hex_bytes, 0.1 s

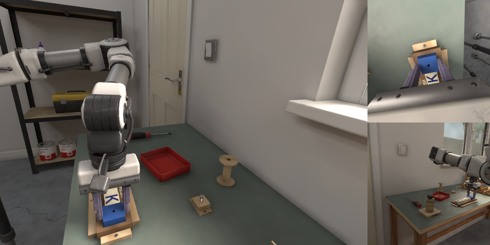R -139 330 331, -1 100 1, -91 -1 -41, 43. Base. Camera 1170, 2 34 94, 100 -5 0

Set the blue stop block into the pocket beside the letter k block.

7FC801807800800800B28800800800
